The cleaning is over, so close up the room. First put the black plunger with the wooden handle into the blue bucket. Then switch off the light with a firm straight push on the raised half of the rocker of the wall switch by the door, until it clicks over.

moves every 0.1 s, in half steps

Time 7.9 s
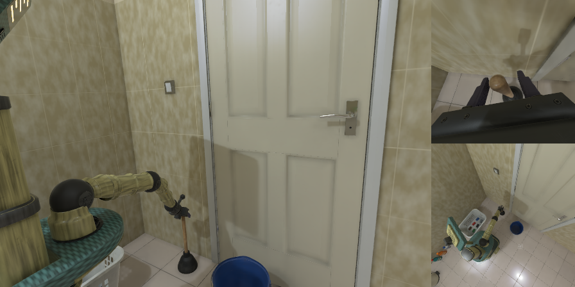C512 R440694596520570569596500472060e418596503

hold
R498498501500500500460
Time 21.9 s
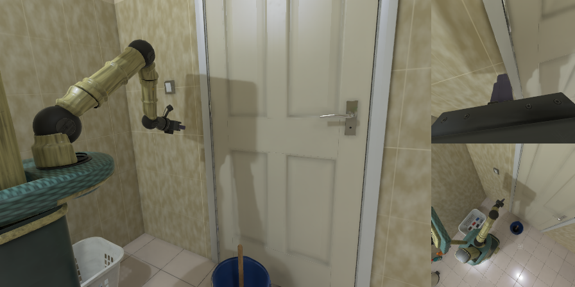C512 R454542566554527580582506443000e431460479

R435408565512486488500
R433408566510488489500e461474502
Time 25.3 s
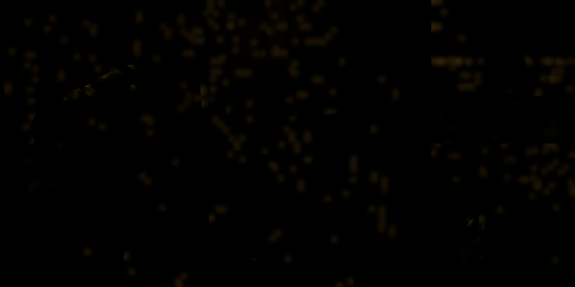C512 R425484635537504593593500463000e402478502

R491500480502502499540
R478500457500500500540
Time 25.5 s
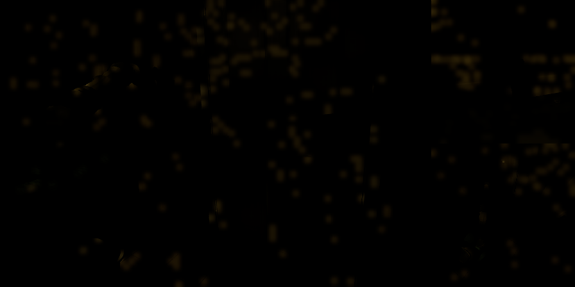C512 R425485633538503592592500462007e403475500

R461494439500498500540
R450496428500498500540
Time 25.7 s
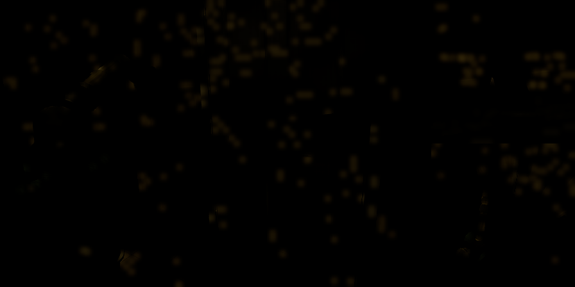C512 R422484626538503593593500462048e404466495

R446500426500500500540
R449498422500500500540
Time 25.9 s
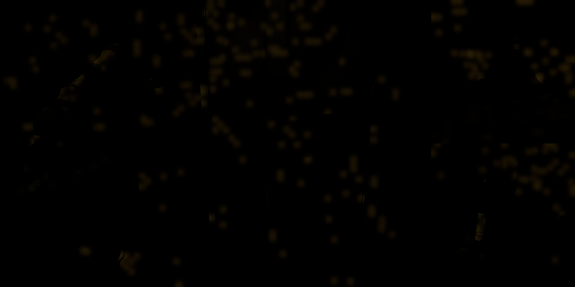C512 R416484618538503593593500462088e403458490

R457498425500500500522
R467498436
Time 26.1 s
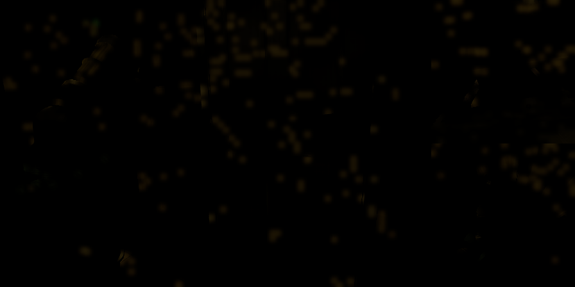C512 R411484610537503593593500463110e402452484

R474500448
R482500460e500476476
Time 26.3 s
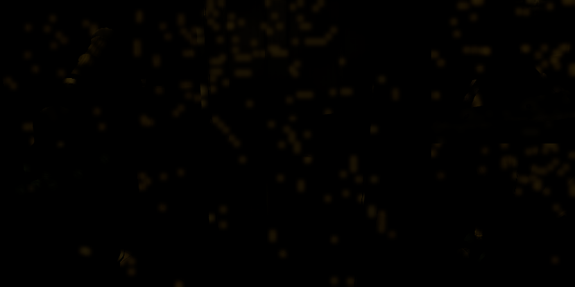C512 R408484604537503593593500463110e401448481

R489500472
R496500486
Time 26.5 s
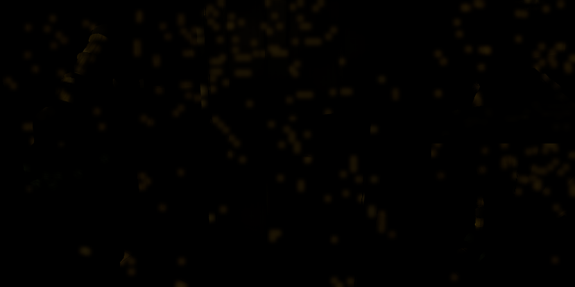C512 R407484601538503593593500462110e402446479

hold
hold
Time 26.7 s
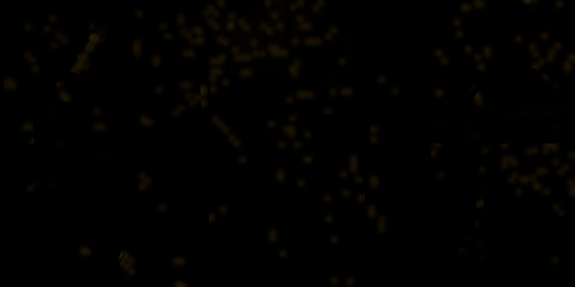C512 R406484601538503593593500462110e402446479

hold
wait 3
R501498497
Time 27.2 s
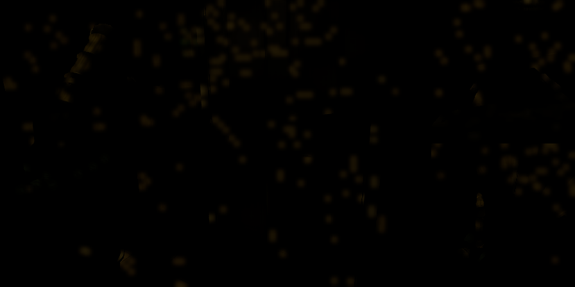C512 R406484601538503593593500462110e401446479

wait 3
R500500500
hold
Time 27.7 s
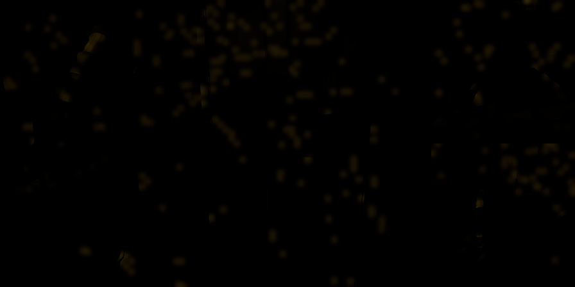C512 R407484600538503593593500462110e402445479

hold
hold
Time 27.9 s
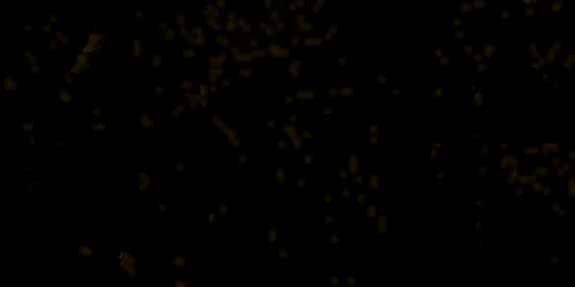C512 R407484600538503593593500462110e402445479

hold
hold
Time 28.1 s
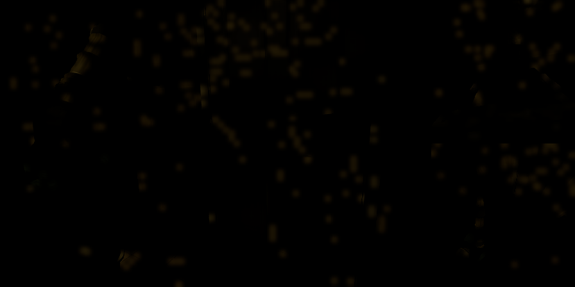C512 R407484600538503593593500462110e402445479

hold
hold
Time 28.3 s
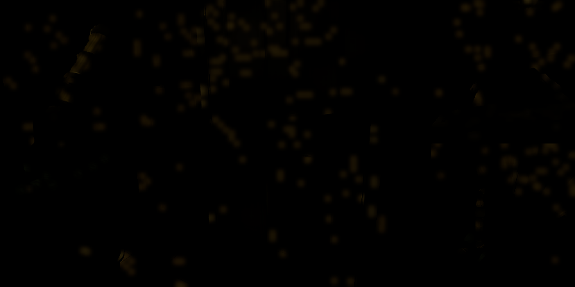C512 R407484600538503593593500462110e402445479

hold
hold
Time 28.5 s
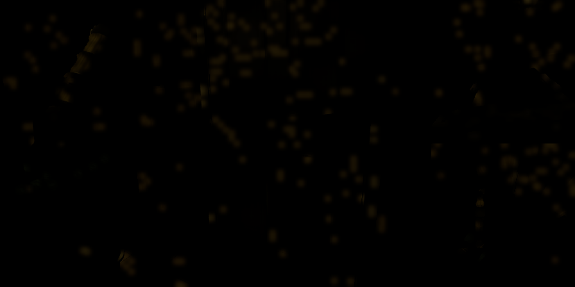C512 R407484600538503593593500462110e402445479

hold
hold
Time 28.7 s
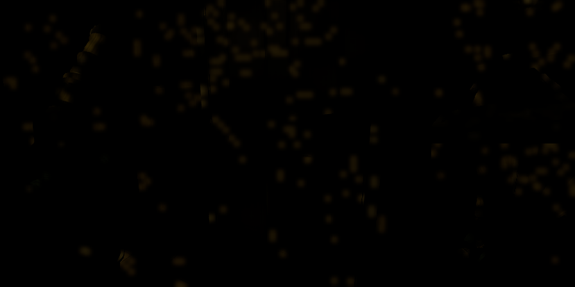C512 R407484600538503593593500462110e402445479

done
